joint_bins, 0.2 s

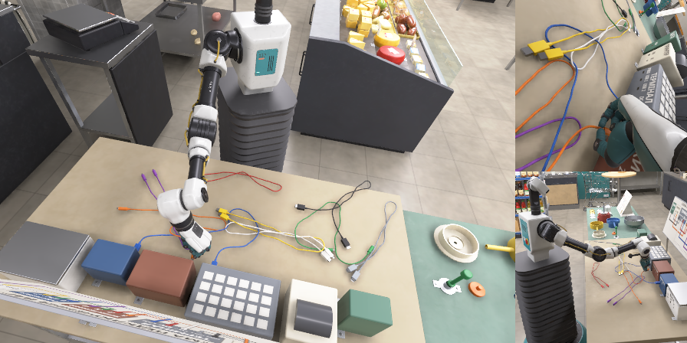R joints 52 21 49 32 -83 -79, 614 -416 32, 8 -34 -94, 49 83 -26, 0, tips 17 37 106, 19 53 108, 7 44 64, -10 42 57, -22 41 52. Torso joints 328. Base. Camera 1044 -401 910, -60 26 -75, 32 95 7

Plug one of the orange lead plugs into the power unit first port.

131 128 121 128 130 125 0 128 128 128 128 128 128 128 128 129 128 128 129 128 128 129 128 128 128 128
